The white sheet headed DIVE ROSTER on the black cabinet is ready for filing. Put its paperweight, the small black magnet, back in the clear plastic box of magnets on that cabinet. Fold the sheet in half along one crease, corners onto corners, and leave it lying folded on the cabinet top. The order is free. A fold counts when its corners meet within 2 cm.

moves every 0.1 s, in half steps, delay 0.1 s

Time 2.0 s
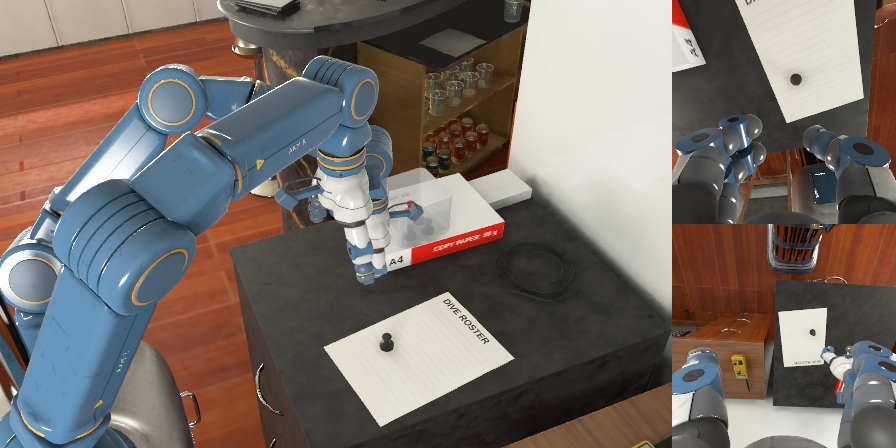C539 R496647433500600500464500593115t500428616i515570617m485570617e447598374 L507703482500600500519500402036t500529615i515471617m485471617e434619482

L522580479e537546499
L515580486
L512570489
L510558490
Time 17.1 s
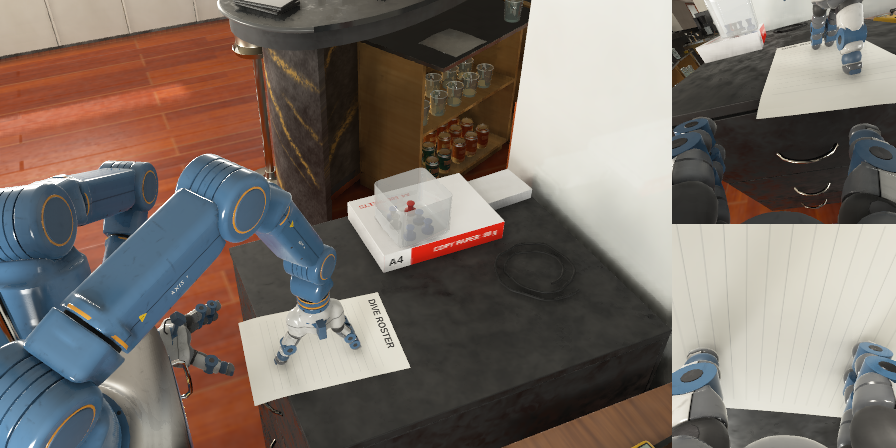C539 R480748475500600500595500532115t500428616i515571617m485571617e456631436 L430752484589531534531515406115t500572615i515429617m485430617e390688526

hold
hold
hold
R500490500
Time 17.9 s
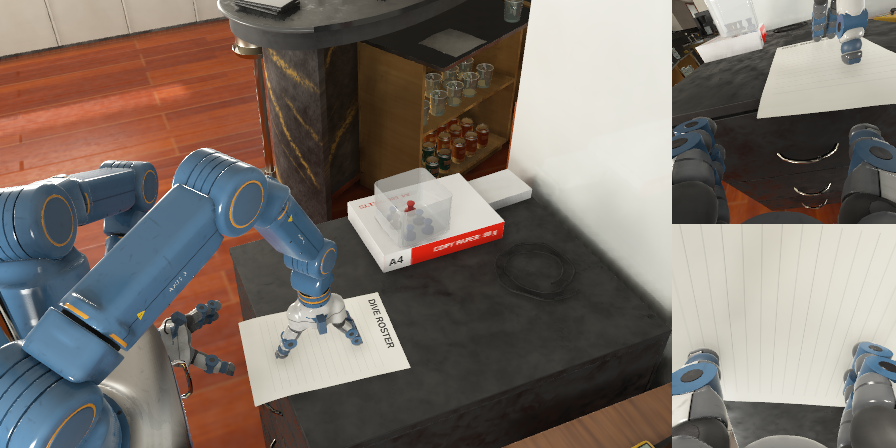C539 R481745475501600501597499526115t500429616i515571617m485571617e456629436 L430753484589531534531515406115t500572615i515429617m485430617e390688526

R525490505502534504500
R527492506501538503500
R525492505501538503500
R525492505502536501500
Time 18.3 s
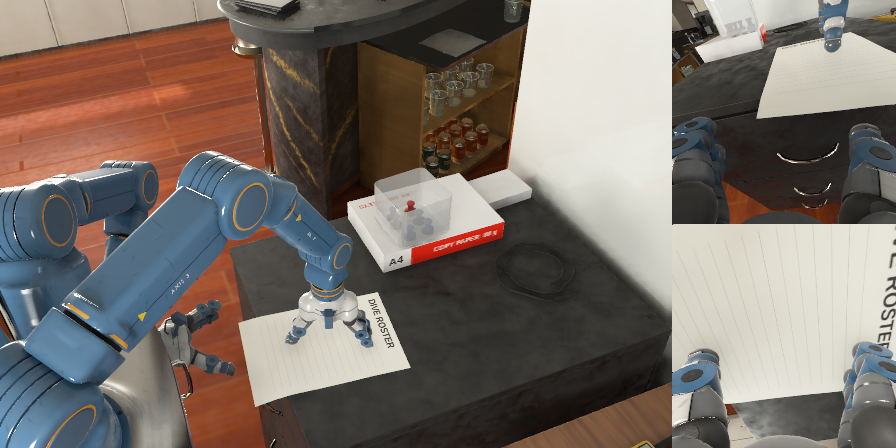C539 R487742477499600501600501499115t500429616i515571617m485571617e457629435 L430753484589531534531515406115t500572615i515429617m485430617e390688526

R525492505502538501500t500499500
R525492505503538502500
R525492505503536502500
R525492505501536503500
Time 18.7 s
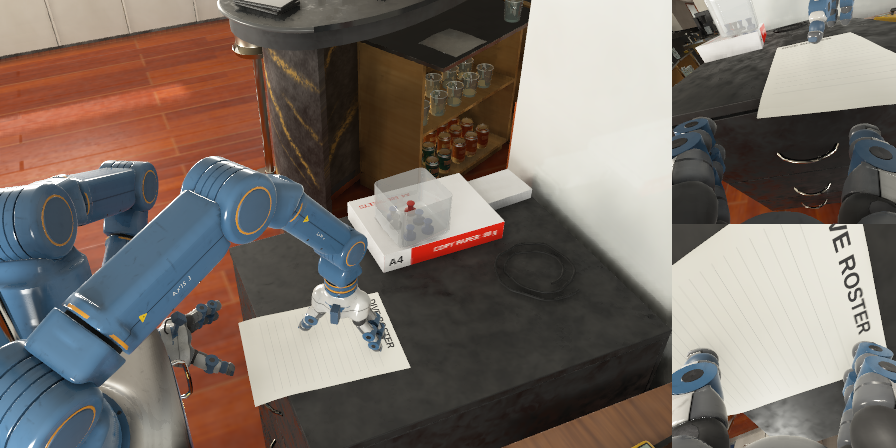C539 R493741478498600504595503470115t500428616i515571617m485571617e458631435 L430753484589531534531515406115t500572615i515429617m485430617e390688526

R525494505501538503500
R525498505502538501500
R525502505502536501500
R525504505501536503500
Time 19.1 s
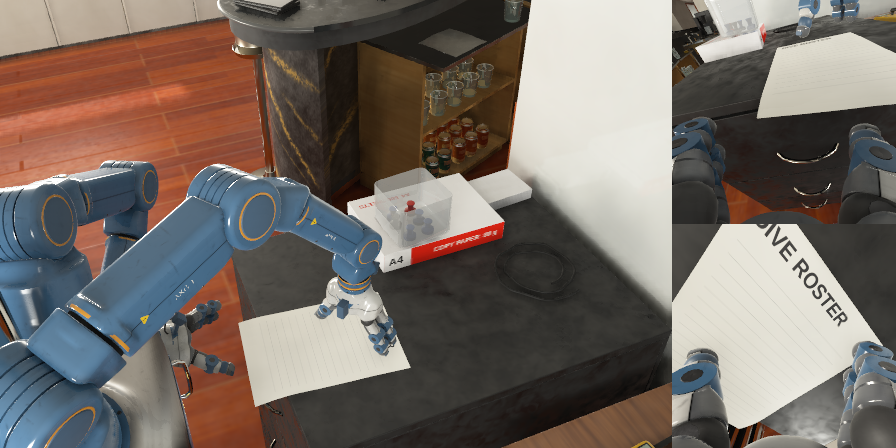C539 R499740479497600505583505444115t500428616i515571617m485571617e459634435 L430753484589531534531515406115t500572615i515429617m485430617e390688526

R525504505502536504500
R525504505503536502500
R527504506502538501500 L500500500
R525506505501538503500 L507508505503500499500e484502501
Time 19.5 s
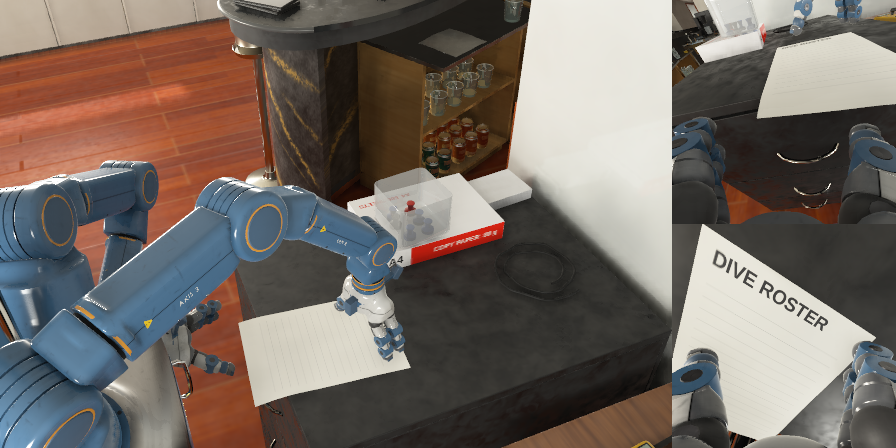C539 R504741480497600507564508423115t500428615i515571617m485571617e461639434 L430753484589531534531515406115t500572615i515429617m485430617e390688526

R525504505502536501500 L518516510e474504502
R525504505502536501500 L533518513502500501500e493502500
R525506505502536501500 L546514515503500502500
R521510505501532503500 L550504515
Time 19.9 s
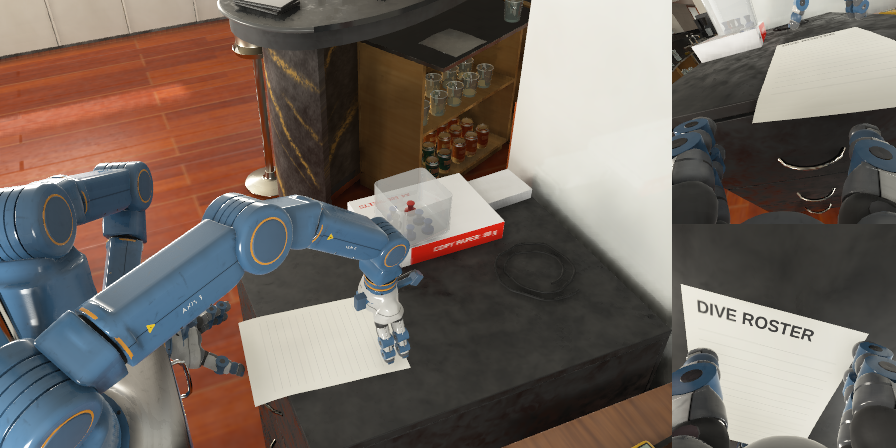C539 R510742482497600509539509408115t500428615i515571617m485571617e463645434 L436756487589531534531517406115t500572615i515429617m485430617e388689526

R518514502502524501500 L547492513
R509520501502512501500 L532480507
R502522501500504500500 L515470503
R500514500 L506466502
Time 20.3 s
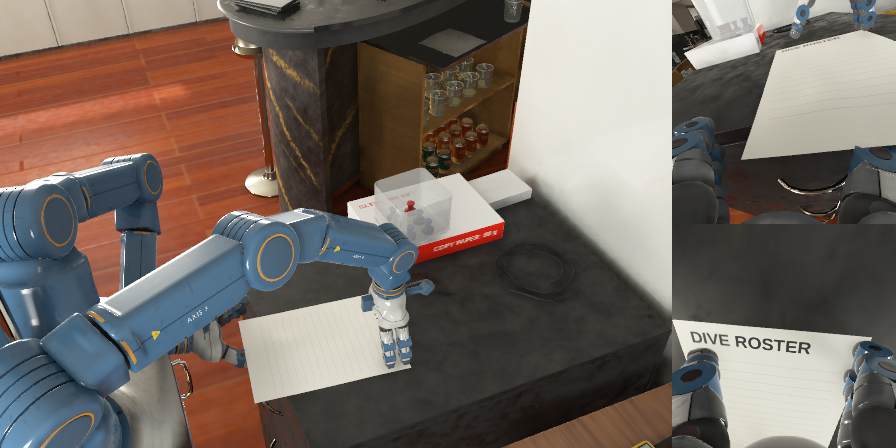C539 R513746482497599510525510404115t500428615i515571617m485571617e464652433 L444754489589531535530517406115t500572615i515429617m485430617e392685527

L503468499
L504470501
L506470502
L509466501
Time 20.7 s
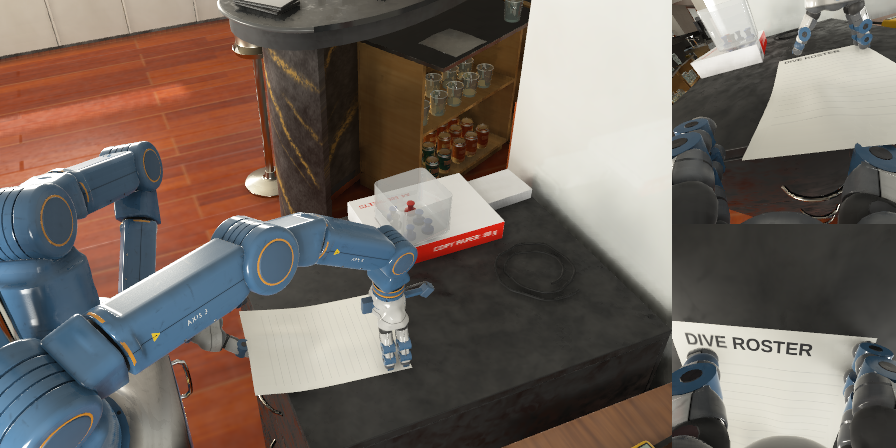C539 R513747482498600509524510404115t500428615i515571617m485571617e464654433 L445746489589531535530518406115t500572615i515429617m485430617e393680529

L512464501
L517462504
L518462505
L521464505
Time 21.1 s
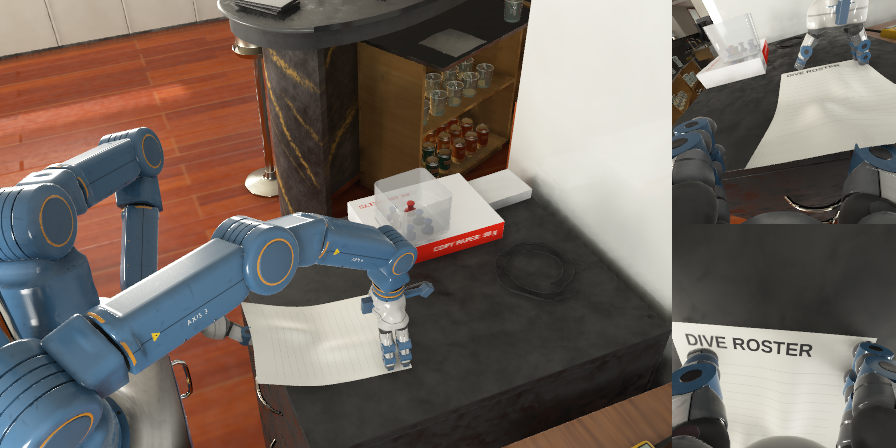C539 R513747482498600509525510404115t500428615i515571617m485571617e464654433 L449738490589531535530517406115t500572615i515429617m485430617e394674531

L519468504
L511480502
hold
L500500500
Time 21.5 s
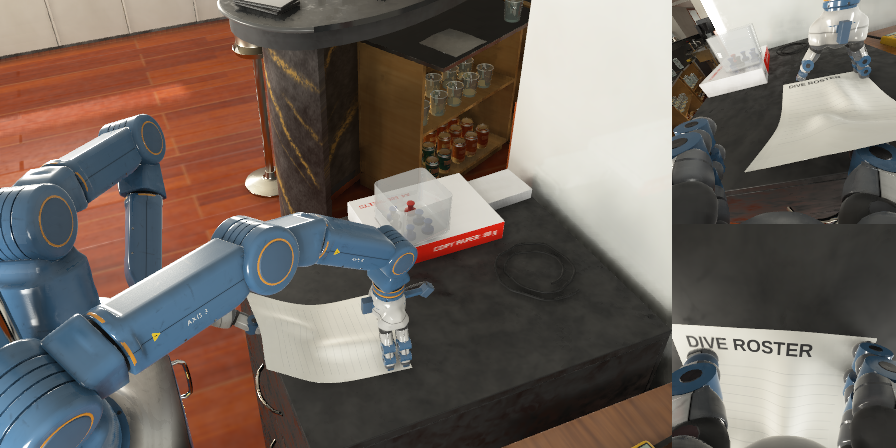C539 R513747482498600509525510404115t500428615i515571617m485571617e464654433 L452733491589531535530518406115t500572615i515429617m485430617e396668532

hold
Ri500499500 L500500500
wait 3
L501500498
Ri500500501
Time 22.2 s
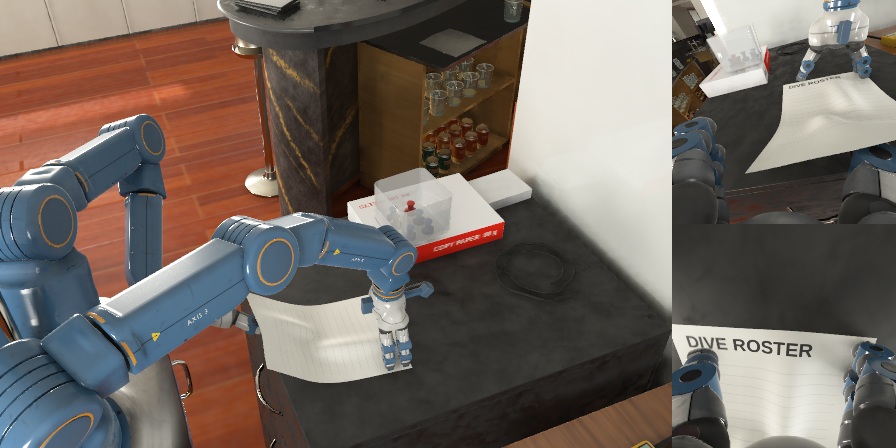C539 R513747482498600509525510404115t500428615i515570617m485571617e464654433 L452733491589531535530518406115t500572615i515429617m485430617e396668532

hold
hold
hold
Ri500499500m501499500
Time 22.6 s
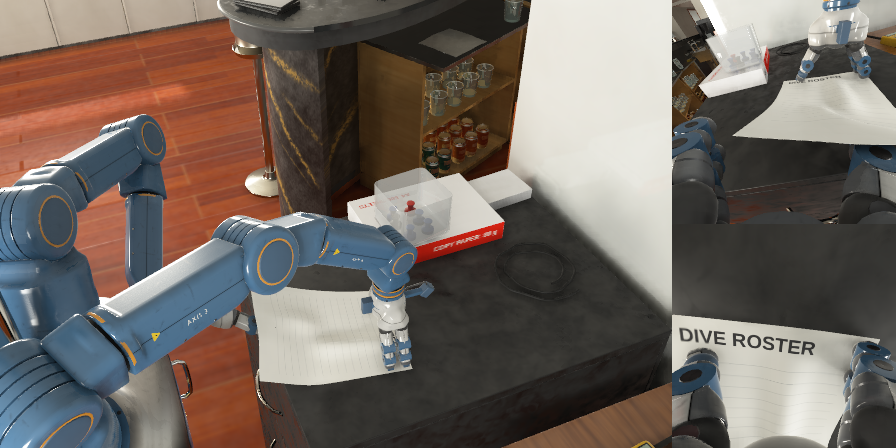C539 R513747482498600509525509404115t500428615i515571618m485571617e464654433 L452733491589531535530518406115t500572615i515429617m485430617e396668532

Rm500499500
hold
hold
hold
Ri500498500
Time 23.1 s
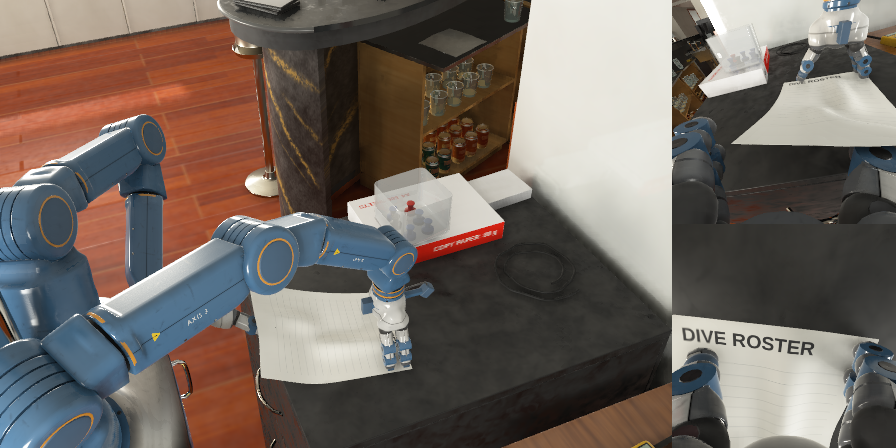C539 R513747482498600509525509404115t500428615i515571617m485570617e464654433 L452733491589531535530518406115t500572615i515429617m485430617e396668532

hold
hold
Rm500500501
hold
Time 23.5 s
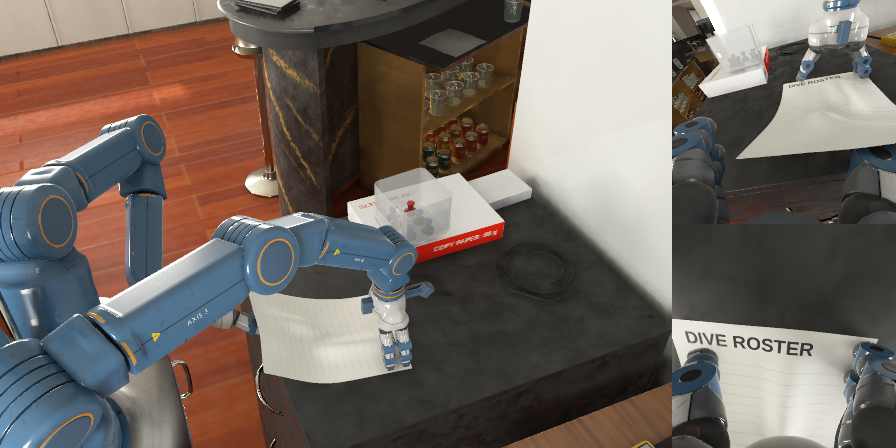C539 R513747482498600509525510404115t500428615i515570617m485570617e464654433 L452733491589531535530518406115t500572615i515429617m485430617e396668532

hold
Ri500500501
Ri500501500
hold
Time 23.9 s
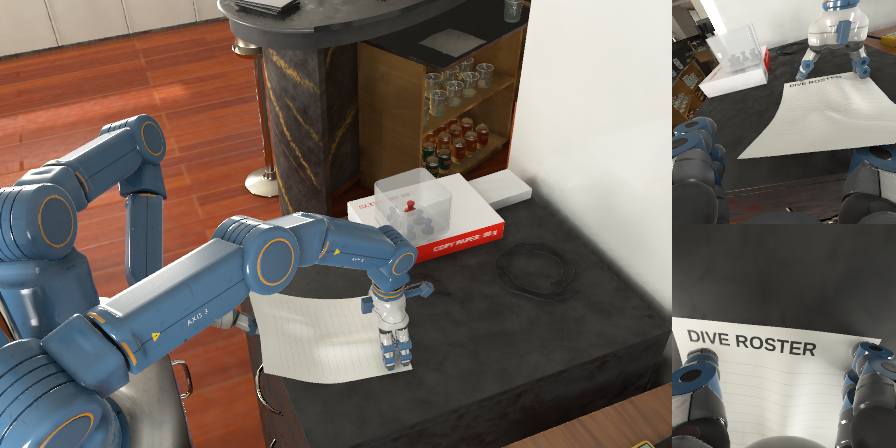C539 R513747482498600509525510404115t500428615i515570617m485571618e464654433 L452733491589531535530518406115t500572615i515429617m485430617e396668532

hold
Rm500499500
hold
hold
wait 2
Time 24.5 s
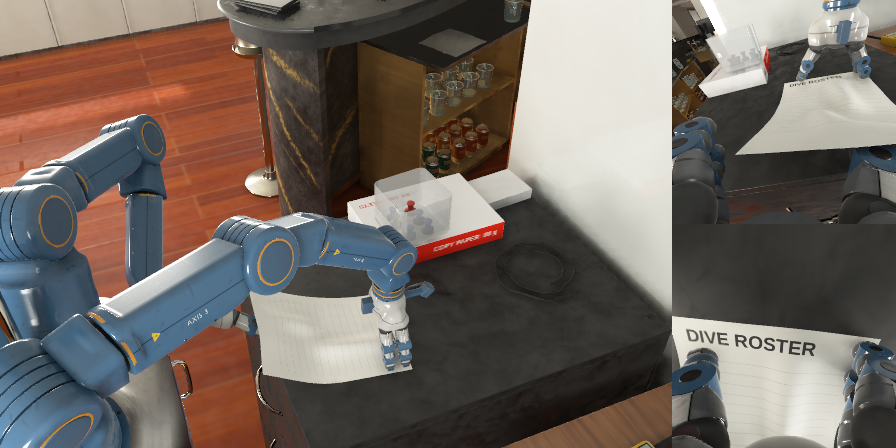C539 R513747482498600509525510404115t500428615i515570617m485571617e464654433 L452733491589531535530518406115t500572615i515429617m485430617e396668532

Rm500498500
hold
L496506499
L489514498
L483524496
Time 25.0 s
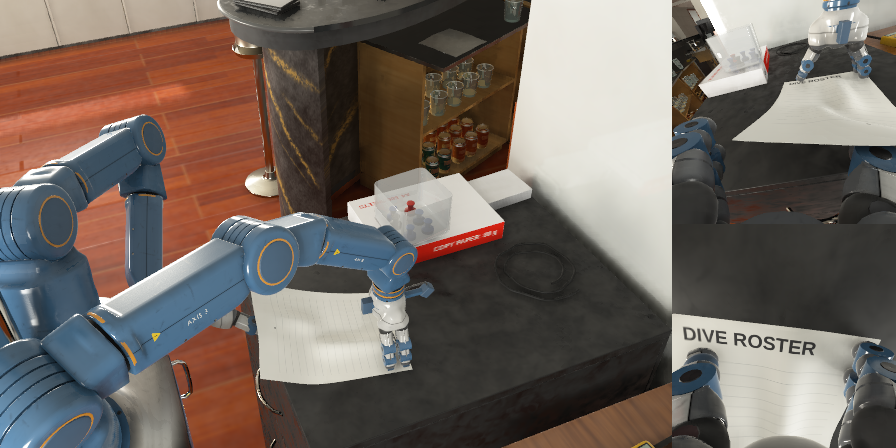C539 R513747482498600509525510404115t500428615i515570617m485570617e464654433 L452734491589531535530518406115t500572615i515429617m485430617e396669532

L479534495
Rm500499501 L479540495
Ri500500501 L482542495
Rm500500501 L483544496
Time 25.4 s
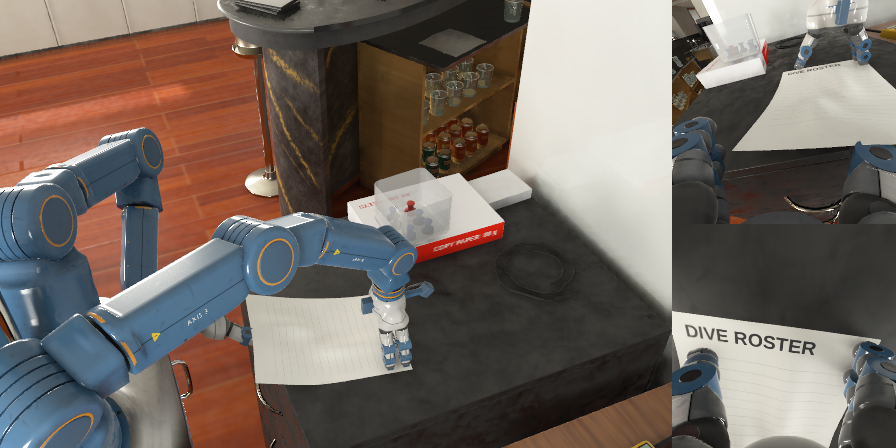C539 R513747482498600509525510404115t500428615i515571617m485570617e464654433 L448741490589531535531518406115t500572615i515429617m485430617e394675531

L488544496
L492540497
L496534499
L497520501
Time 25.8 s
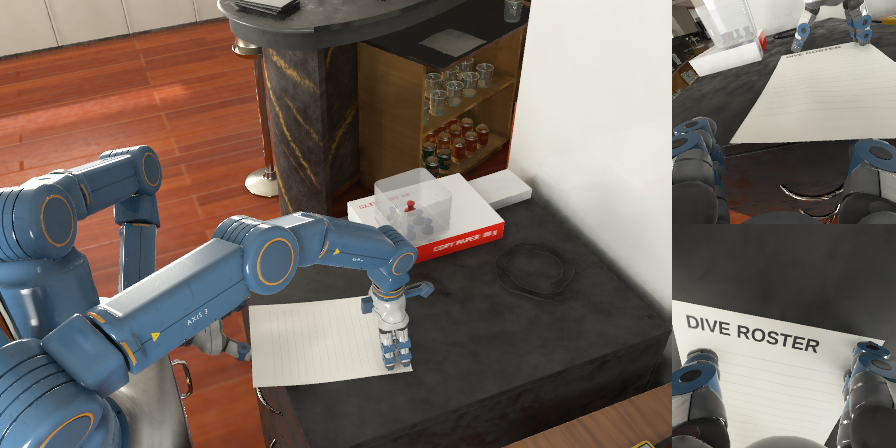C539 R513747482498600509525510404115t500428615i515571618m485571618e464654433 L445750489589531535530518406115t500572615i515429617m485430617e392683528

hold
Ri501499500
Ri501499499
R498500499
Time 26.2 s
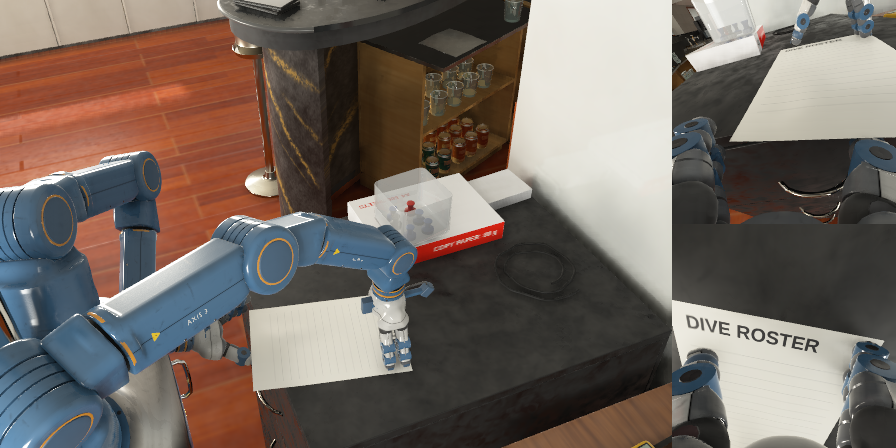C539 R513747482498600509525510404115t500428615i515571618m485570618e464654433 L445753489589531535530518406115t500572615i515429617m485430617e392685528

R498492499i500499499m499500500
R497484498
R478480490498502499500i499501500
R453480477496504499500m500500499
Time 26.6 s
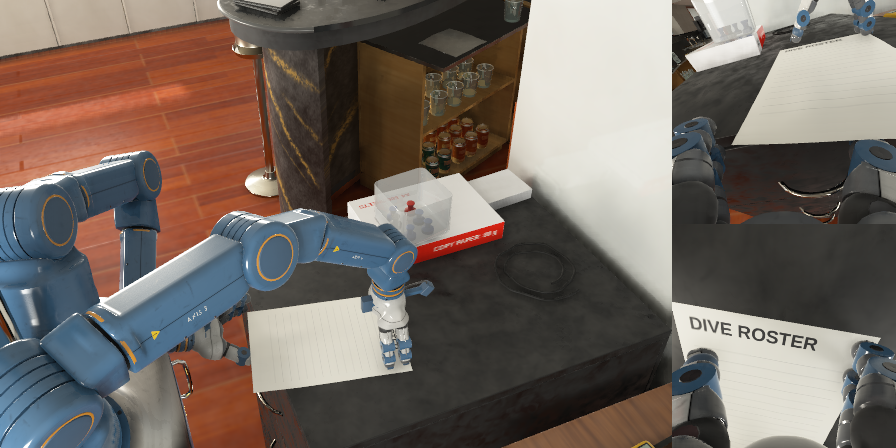C539 R513745482498600510524510404115t500428615i516569617m484570618e464651433 L445753489589531535530518406115t500572615i515429617m485430617e392684528

R432486468491506499500 L498500499
R420496462489506498500
R416500459489508498500
R416500457488508499500 L500500500
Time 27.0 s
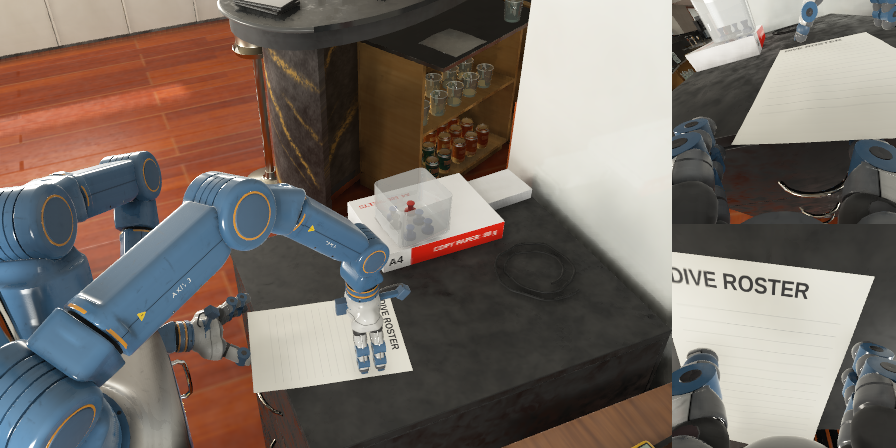C539 R499743476499600504521504402115t500428615i515571617m484570617e456635437 L445753489589531535530518406115t500572615i515429617m485430617e392685528

R417500458488506499500 L499506502
R422502461488506499500 L497512505
R444510471491506499500 L494516513
R468518483 L491514523
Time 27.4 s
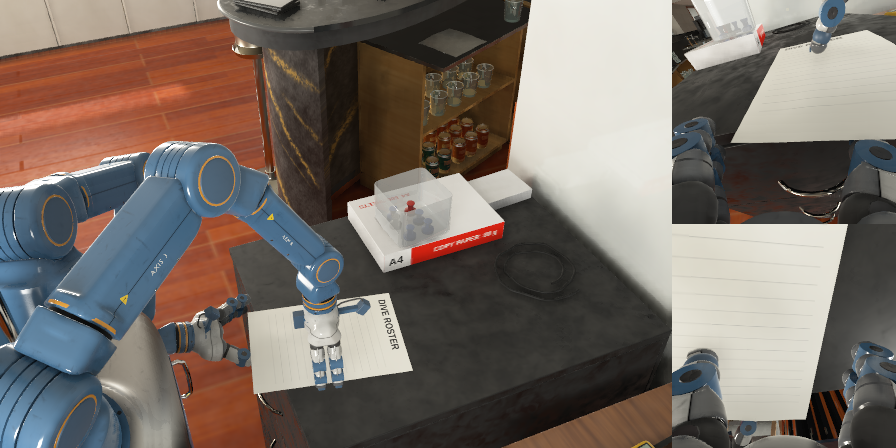C539 R481743466501600496515496401115t500428615i515571617m484570617e445626441 L444754490589531535531517406115t500572615i515429617m485430617e392685527

R486522493497502501500 L494504527502500501500e500484507
R496520499 L497490525
R500514500 L500476514
L501468506
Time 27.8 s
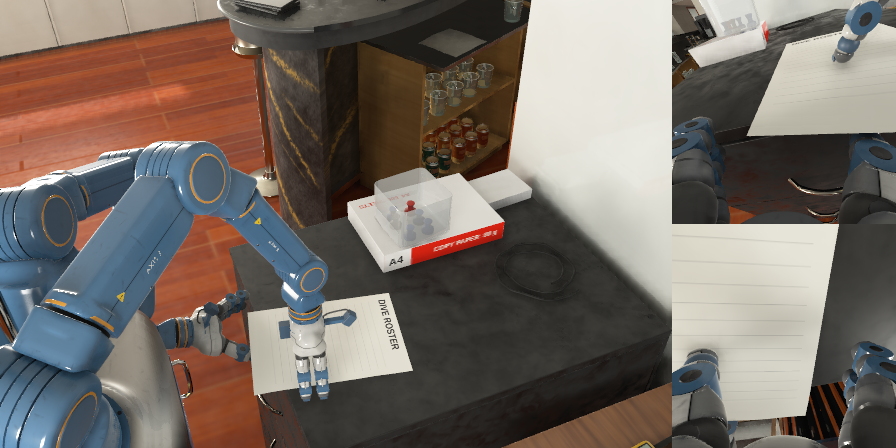C539 R477747464501600494513494401115t500428615i515571617m484570617e443628443 L443755495589531535530518406115t500572615i515429617m485430617e391682529

L504464501
L507464500
L511464502
Rt500501500 L512466504
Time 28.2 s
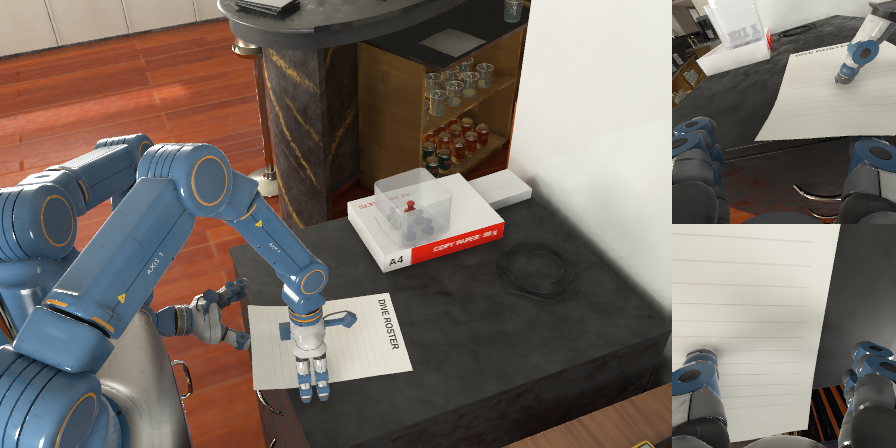C539 R477748464501600495513495401115t500427615i515571617m484570617e443628443 L444748496588531535530518406115t500572615i515429617m485430617e391676531

Rt500501501 L516468501
L520470502
Rt500502501 L520476502
L519480501
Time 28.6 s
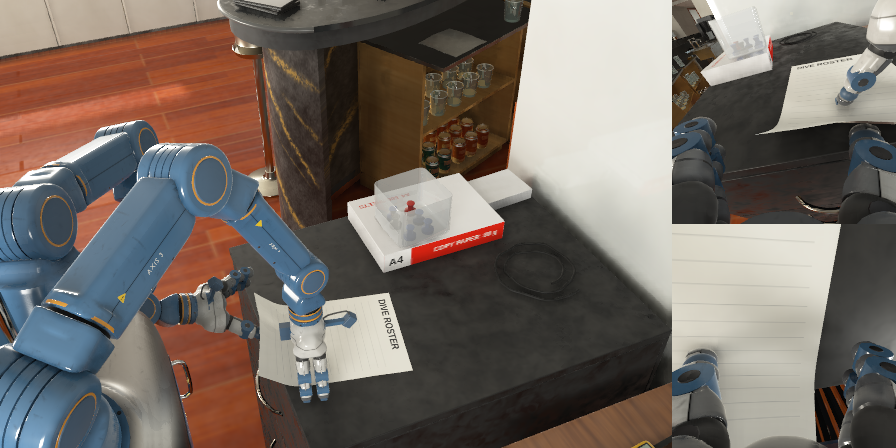C539 R477748464501600495513495401115t500427615i515571617m484570617e443628443 L448741496588531535530518407115t500572615i515429617m485430617e393670532

L512488501
L504496501
hold
Rt500502501
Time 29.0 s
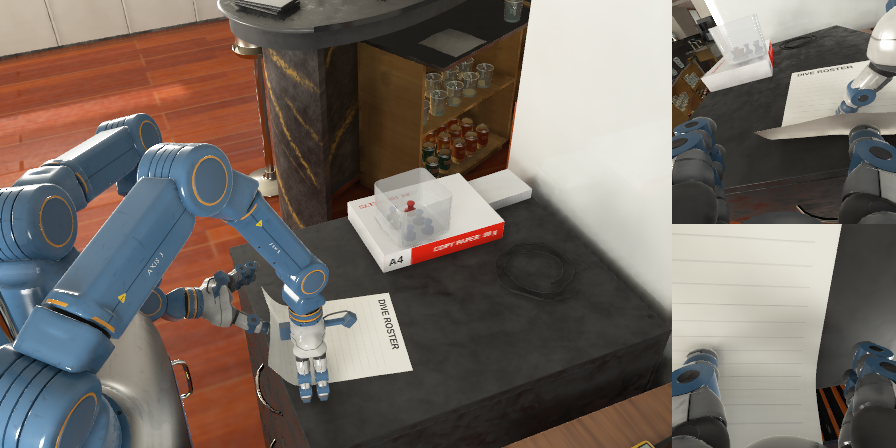C539 R477748464501600495513495401115t500428615i515571617m484570617e443628443 L450738496588531535530518407115t500572615i515429617m485430617e394667533

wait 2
L502496501
L506490502
R504494498 L510484500
R512484501 L511484498
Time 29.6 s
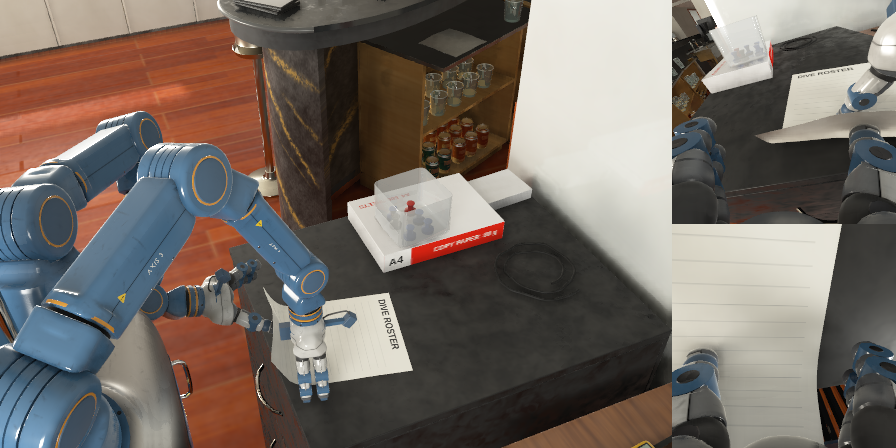C539 R477747464501600495513495401115t500428615i515571617m484570617e443628443 L451737497588531535530518407115t500572615i515429617m485430617e395666533

R535480505t500501500 L507490500
R563482507t500499500
R584490509 L500498500
R596496512
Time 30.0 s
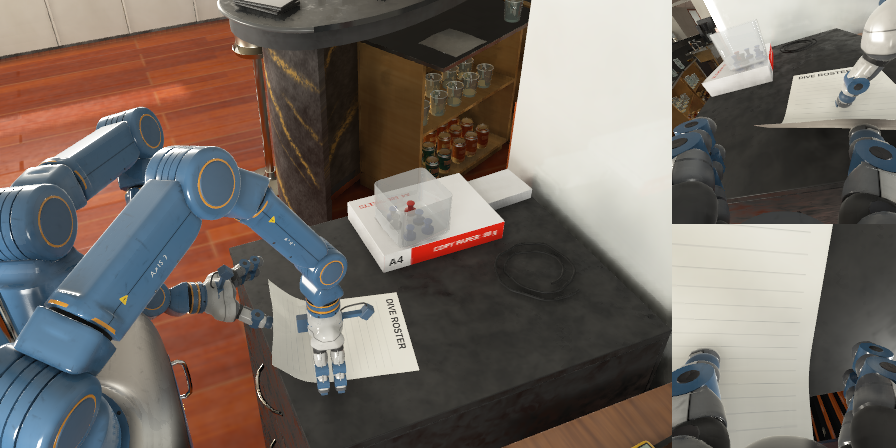C539 R487744466501600494513494401115t500429616i515571617m484570617e446628441 L453735497588531535530518406115t500572615i515429617m485430617e396664533

R601496511
R599498512
R583504511
R560512508
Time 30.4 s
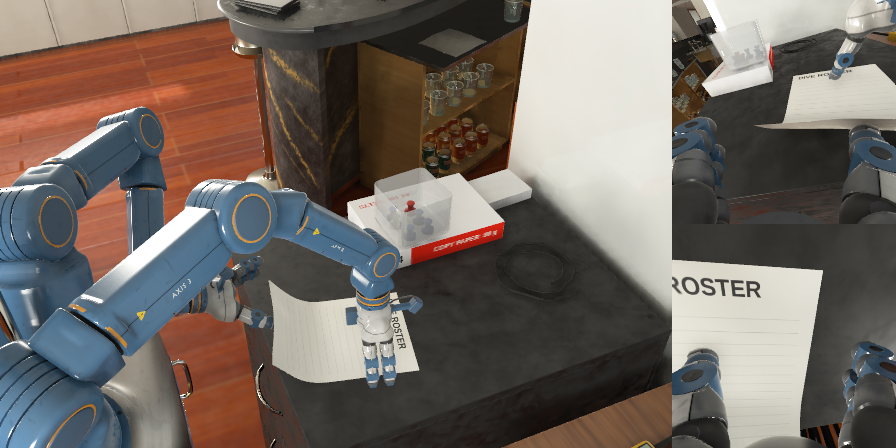C539 R509743468501600494513494401115t500428616i515571617m484570617e457640438 L453735497588531535530518407115t500572615i515429617m485430617e395664533

R537518503
R515520503
R503514502 L507496500
L516492501499500502500
